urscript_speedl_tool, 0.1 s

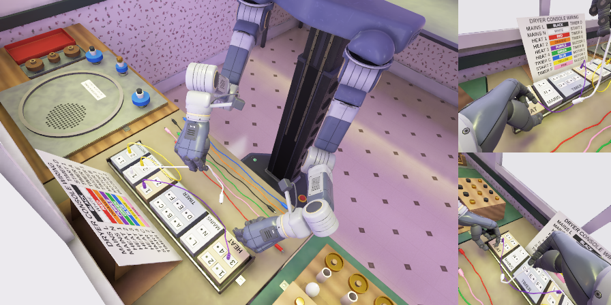R -25 654 465, 20 98 -8, -40 0 -92, 0, tips 5 44 124, 19 41 122, 6 46 63, -10 43 56, -22 42 51. L 91 797 369, -32 82 48, 83 0 55, 12, tips 15 -29 124, 16 -67 126, 6 -44 74, -10 -40 66, -21 -39 60. Base. Camera 920, 5 78 63, 100 -7 0

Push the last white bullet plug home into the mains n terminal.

speedl(in_tool([-0.010, -0.017, -0.023, -0.12, -0.03, 0.06]), a=5) # right
rq_move(255) # right
set_thumb([0.000, 0.000, 0.000]) # right
set_index([0.000, 0.000, 0.000]) # right
set_middle([0.000, 0.000, 0.000]) # right
set_ring([0.000, 0.000, 0.000]) # right
set_little([0.000, 0.000, 0.000]) # right
speedl(in_tool([0.000, 0.000, 0.000, 0.00, 0.00, 0.00]), a=5) # left
rq_move(223) # left
set_thumb([0.000, 0.000, 0.000]) # left
set_index([0.000, 0.000, 0.000]) # left
set_middle([0.000, 0.000, 0.000]) # left
set_ring([0.000, 0.000, 0.000]) # left
set_little([0.000, 0.000, 0.000]) # left
set_base([0.000, 0.000, 0.00])
